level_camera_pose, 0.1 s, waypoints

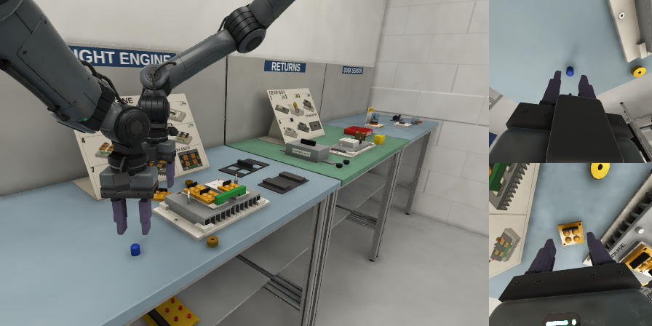R -233 331 770, 0 100 0, 100 0 -10, 61. L -208 319 509, 0 100 -1, 100 0 5, 36. Base. Camera 381, 2 32 95, 100 -5 0
R442583442500600500600500490061 L448580377500600499600500505036 B500500500

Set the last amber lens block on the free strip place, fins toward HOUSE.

R442583443500600500600500490061 L448582377500600500600500505036
